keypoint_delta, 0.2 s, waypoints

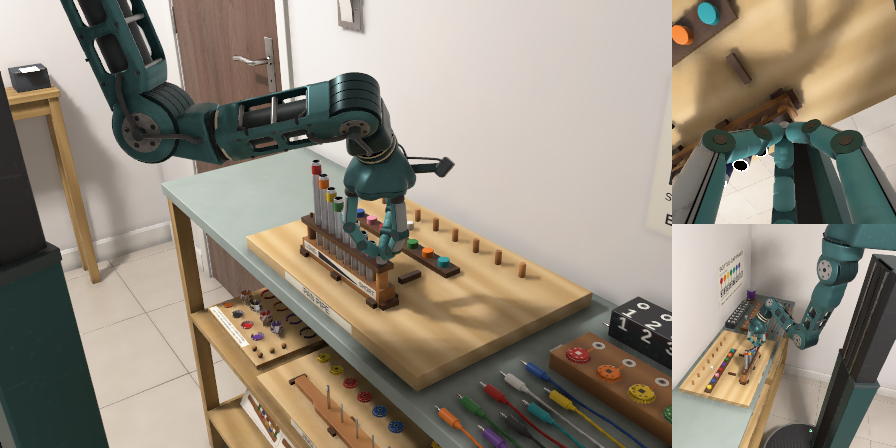R 45 455 853, 0 100 0, -46 0 -89, 4, tips 0 -10 151, 10 6 151, -9 5 150. Base. Camera 573, -2 44 90, 100 5 0

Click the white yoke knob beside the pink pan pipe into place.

R500508500498500496502500504t500504499i494496497m504498499 B500500500
